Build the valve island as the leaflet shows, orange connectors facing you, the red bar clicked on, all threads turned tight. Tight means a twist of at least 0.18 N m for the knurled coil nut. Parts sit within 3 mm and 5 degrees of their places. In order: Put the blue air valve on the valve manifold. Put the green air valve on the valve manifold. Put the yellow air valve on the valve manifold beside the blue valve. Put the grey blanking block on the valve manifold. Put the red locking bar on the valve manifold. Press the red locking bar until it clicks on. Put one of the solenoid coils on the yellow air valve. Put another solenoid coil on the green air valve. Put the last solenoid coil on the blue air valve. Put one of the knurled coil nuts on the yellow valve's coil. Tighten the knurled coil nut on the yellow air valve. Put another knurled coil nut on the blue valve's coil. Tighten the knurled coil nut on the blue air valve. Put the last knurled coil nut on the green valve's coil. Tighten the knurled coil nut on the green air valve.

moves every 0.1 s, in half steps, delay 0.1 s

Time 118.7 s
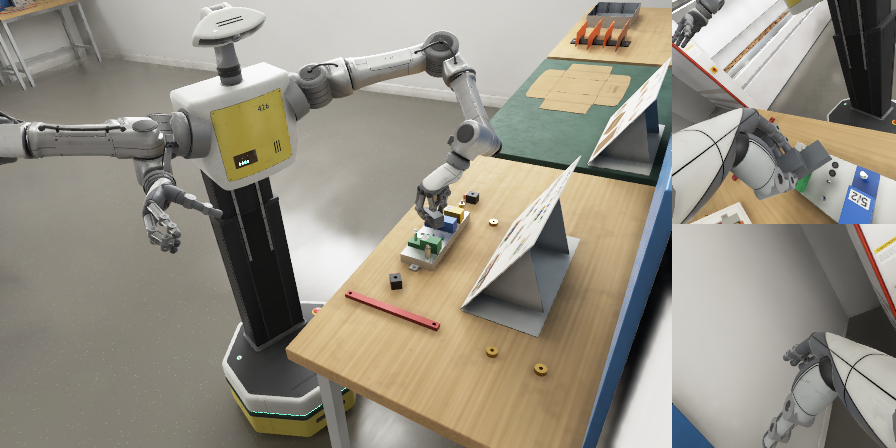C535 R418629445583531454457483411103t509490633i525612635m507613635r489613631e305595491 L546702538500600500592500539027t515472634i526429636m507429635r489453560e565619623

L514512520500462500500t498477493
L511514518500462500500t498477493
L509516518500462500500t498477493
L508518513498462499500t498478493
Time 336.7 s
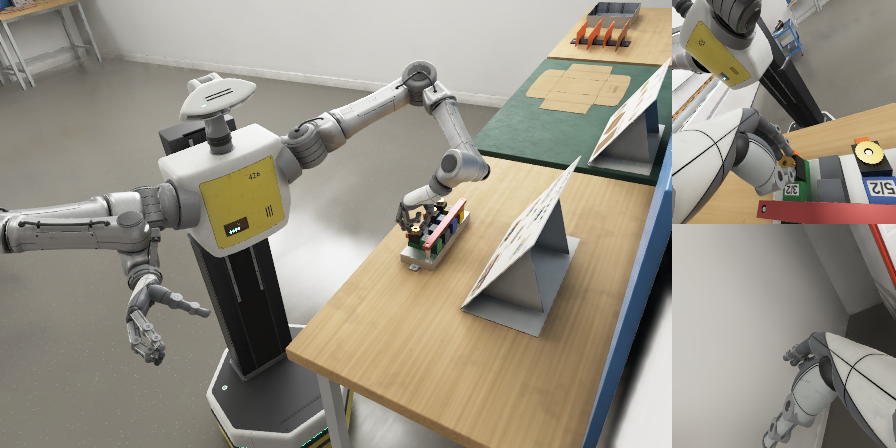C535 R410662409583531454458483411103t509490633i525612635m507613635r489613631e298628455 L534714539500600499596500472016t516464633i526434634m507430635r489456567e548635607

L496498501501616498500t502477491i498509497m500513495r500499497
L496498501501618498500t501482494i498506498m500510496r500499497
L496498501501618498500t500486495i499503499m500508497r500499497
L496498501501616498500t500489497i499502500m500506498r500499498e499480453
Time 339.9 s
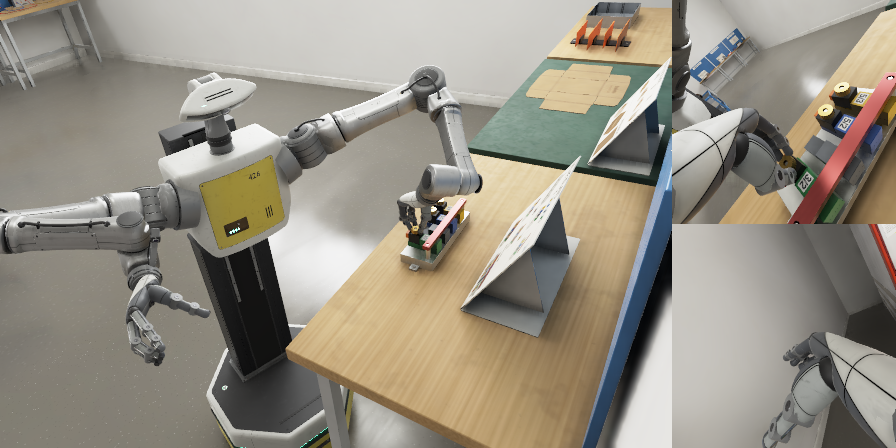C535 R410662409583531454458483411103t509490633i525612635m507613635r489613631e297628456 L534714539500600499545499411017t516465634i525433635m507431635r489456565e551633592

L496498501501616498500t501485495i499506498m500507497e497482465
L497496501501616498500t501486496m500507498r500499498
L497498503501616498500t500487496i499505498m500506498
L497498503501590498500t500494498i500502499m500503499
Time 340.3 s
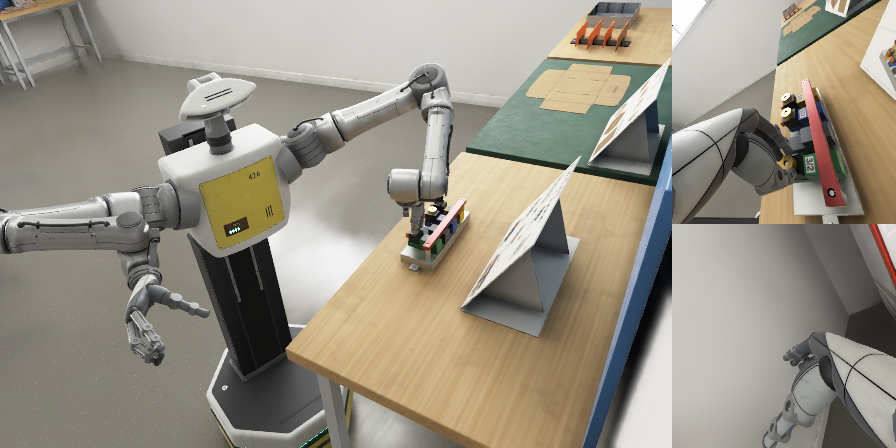C535 R410662409584531454458483411103t509490633i525612635m507613635r489613631e297627456 L534714539499600499465499406018t516465634i525433635m507431635r489455562e551630586

L499496504501554498500t500500499i501500500m500500499r500501501
L499498502501522498500t500501500i500499500m500499500
L499498502501508498500
Lt500500501i499499500m500499500
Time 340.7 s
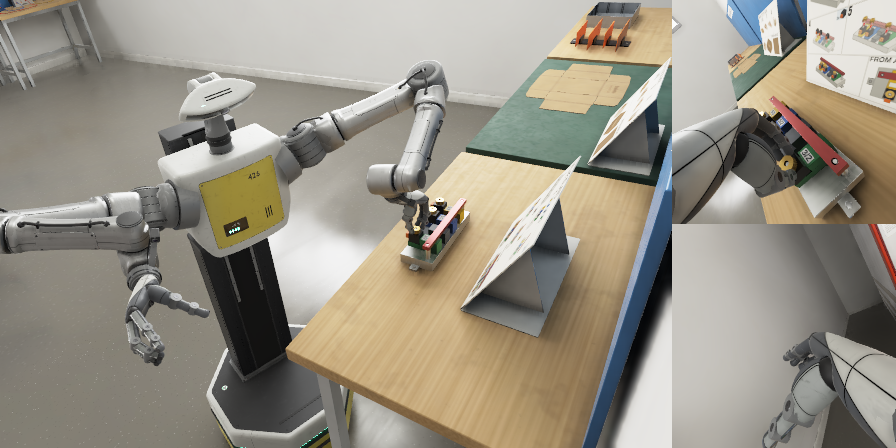C535 R410662410584531454458483411103t509490633i525612635m507613635r489613631e297627456 L534714539500600499429499430021t516468634i526432635m507430635r489455562e550629589

Lt500501500i500498500m500498500
L499498502500498500500m500498500
L499498502500466500500t500501499e501498484
L498498499500422500500
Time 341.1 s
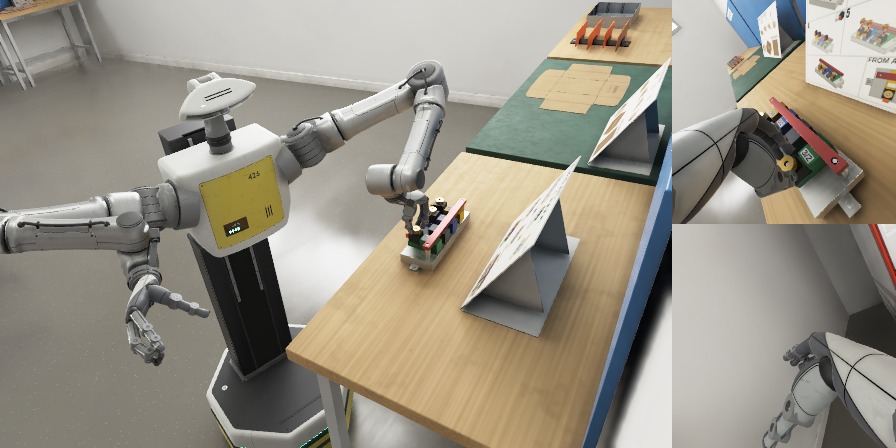C535 R410662410584531454458483411103t509490633i525612635m507613635r489613631e297627455 L534714539500600500430500429024t515469634i526429635m507428635r489456562e550629588

L501498498500394500500m500501500
L502498501500388500500t500501500i500499500m500501500r500500503e505516498
L501498503499386502500
L501498504499386502500
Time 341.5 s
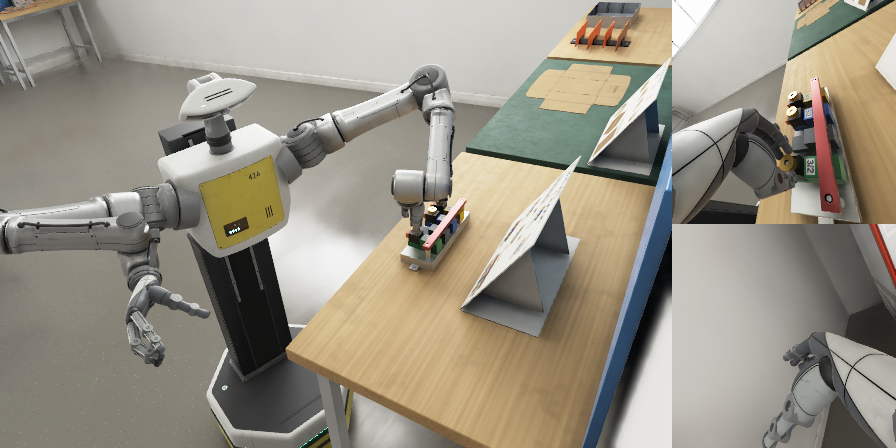C535 R410663409583531454458483411103t509490633i525612635m507613635r489613631e297627455 L534714538501600500496500400025t515470633i526429635m507428635r489456564e551631585

L501500504499386502500e500514542
L501500504500386500500m500499500r500501502
L499500504500384500500t500501501r500501504
L499502504497386501500t500502501i500498501m500501500r500501506
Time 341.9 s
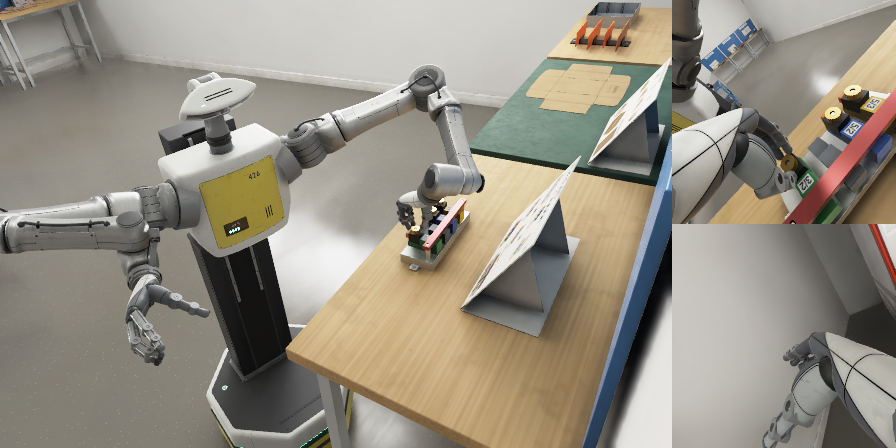C535 R410662409584531454458483411103t509490633i525612635m507613635r489613631e297627456 L534714539501600501577500436026t515470634i526428635m507427635r489456567e551634597

L499500504497386501500t500498501i500502501m500504500
L499500504497386501500t501496500i500504500
L499498504497412501500t500497500i500501500m500501500
L499498504497450501500t501488497i499505498m500505498r500499499
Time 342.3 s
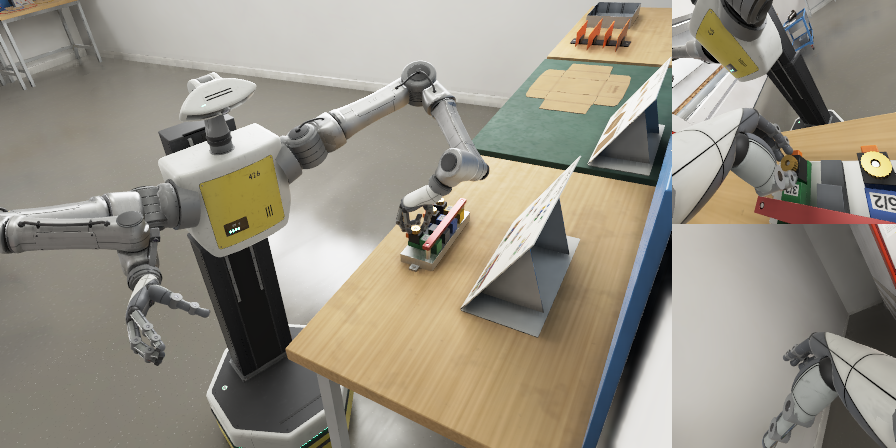C535 R410662410584531454458483411103t509490633i525612635m507613635r489613631e297627456 L534714539500600501600500501022t515469634i526430635m507431635r489457571e547636611

L499498502497510501500t502480494i498509497m499510496r500500497e501494490
L498498499498568499500t502478493i498510497m499511496r500500497
L499498497498604499500t502480493r500500497
L498498499500614500500t501480493r500500497
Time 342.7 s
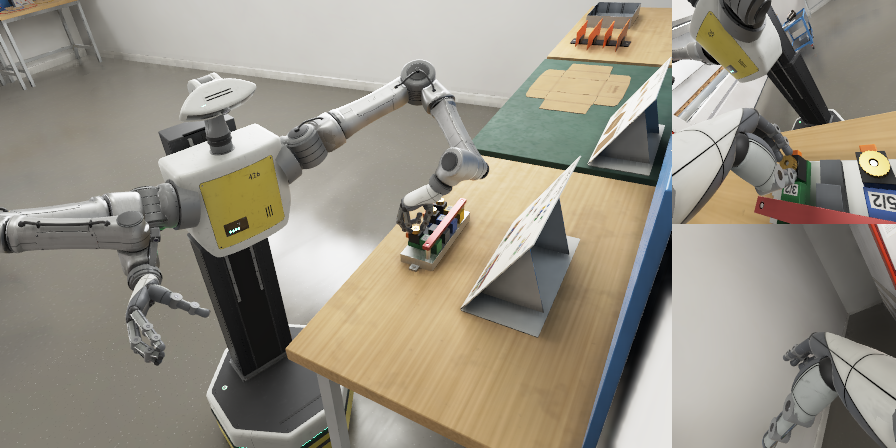C535 R410662410583531454458483411103t509490633i525612635m507613635r489613631e297628456 L534714539500600500598500482018t516466634i525432635m506432635r489457568e547635611

L496498499501616498500t501482494r500500497
L496498499501616498500t501483495r500500497e514488416
L496498501501616498500t500484495i499508498m500508497r500499497
L496498499501616498500t500485495i499507498r500499497
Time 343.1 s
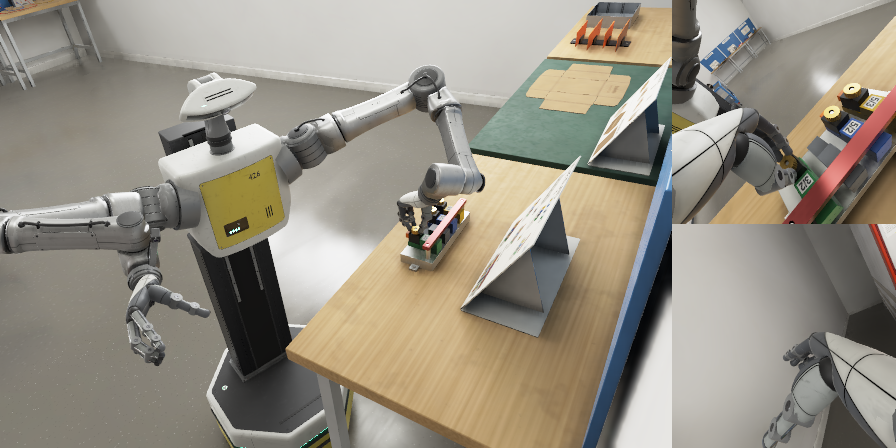C535 R410662410583531454458483411103t509490633i525612635m507613635r489613631e297628456 L534714539499600499554500416018t516466634i525432635m506432635r489456564e551634595

L498498499501616498500t500486496i500506499m500507498r500499497e499482453
L498498499501616498500t500488496m500506497r500499498
L497498501501616498500t499489497i499505499m500506498
L497498501501614498500t499491497i499504499m500505498r500499499
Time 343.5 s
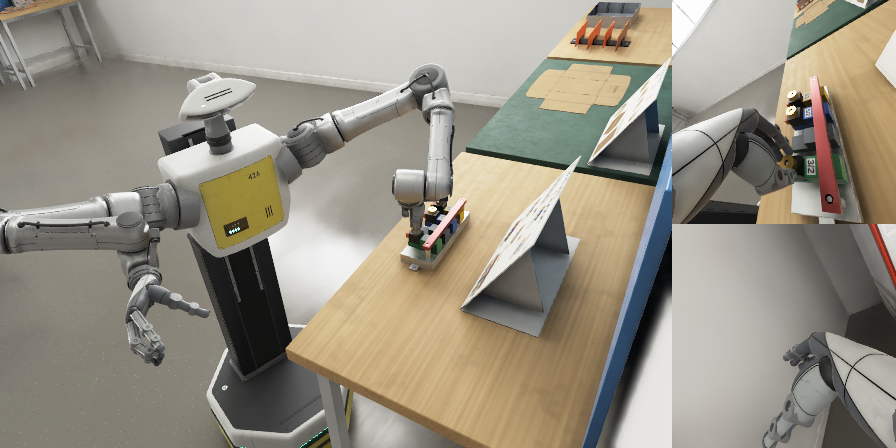C535 R409662409584531454458483411103t509490633i525612635m507613635r489613631e297627456 L534714539499600499465499406018t516466634i526432635m506432635r489455561e551630586

L497498501501588498500t500496499i500502499m500502499e495486509
L497498501501550498500t500499500i501500500m500500501r500501500
L498498499500490500500t500501500m500499500r500501501
L500496500500432500500i500499500
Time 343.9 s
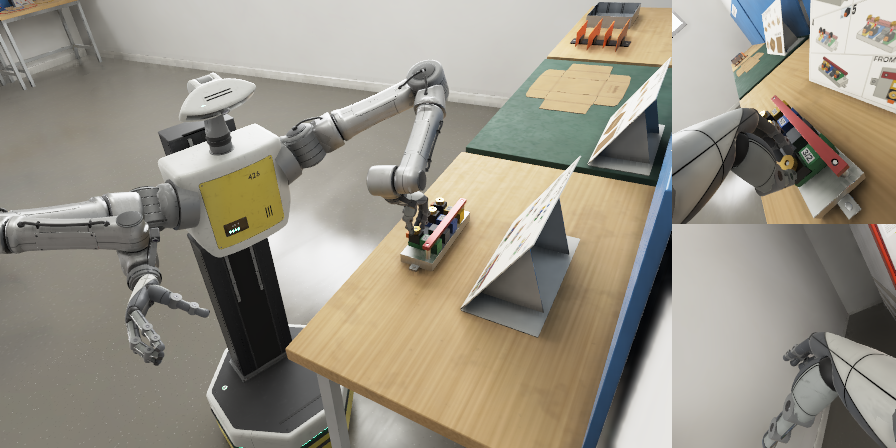C535 R409662410584531454458483411103t509490633i525612635m507613635r489613631e297628456 L533714539500600500431500428021t516467634i526431635m506430636r489455561e550628587

L502498501500396500500m500499500e506514483
L501498503500386500500t500502500i499498500m500498500
L501498503500386500500t500502500i500497500m500497500
L501500504500386500500
